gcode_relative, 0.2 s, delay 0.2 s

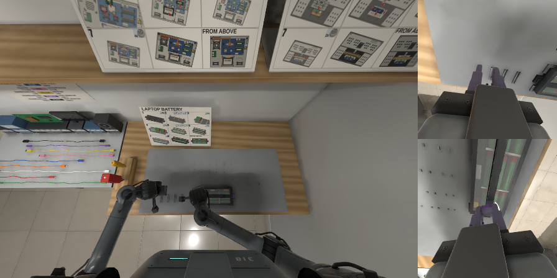R 202 48 72, 0 0 -100, -94 -35 0, 23. L 227 273 75, 0 0 -100, 1 -100 0, 25. Base. Head 0 69. Camera 216 0 947, 36 0 -93, 0 -100 0

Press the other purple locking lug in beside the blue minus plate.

T1 G91 G1 X-1.1 Y12.0 Z-10.2 A-0.2 B0.1 C-6.4 S0.5
